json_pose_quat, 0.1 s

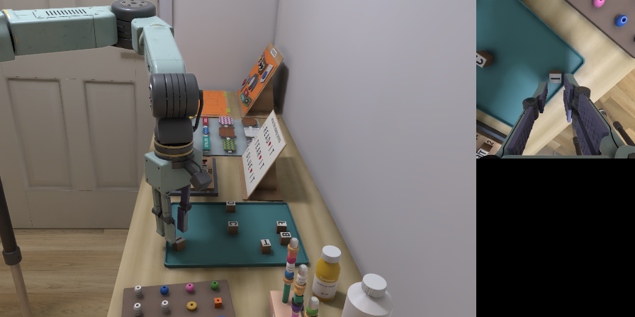R 676 4 48, 0 0 -100, -47 -88 0, 24. Base. Camera 942 -554 493, -24 86 -44, 95 30 6
{"arm": {"position": [0.676, 0.004, 0.048], "rotation": [0.000, 0.970, -0.244, 0.000], "gripper": 0.024}, "base": [0.000, 0.000, 0.000]}

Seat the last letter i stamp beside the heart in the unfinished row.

{"arm": {"position": [0.676, 0.004, 0.036]}}
